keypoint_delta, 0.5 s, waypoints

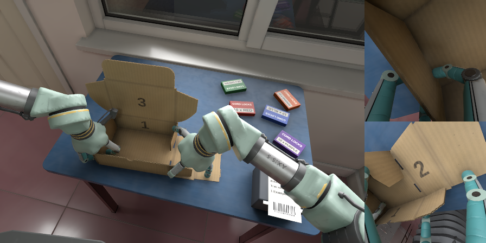R 14 575 268, -32 94 13, 23 21 -95, 132, tips 0 -104 133, 71 41 148, -29 19 148. L -232 612 323, 1 99 12, 99 1 -15, 7, tips 0 22 135, 6 -4 132, -4 -4 132. Base. Camera 620, 2 81 58, 100 -2 0

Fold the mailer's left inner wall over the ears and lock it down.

R504519500495504480483491507t500507505i492501502m502497499 L502509500494500502508500500t500492495i491506493m509506493 B500500500
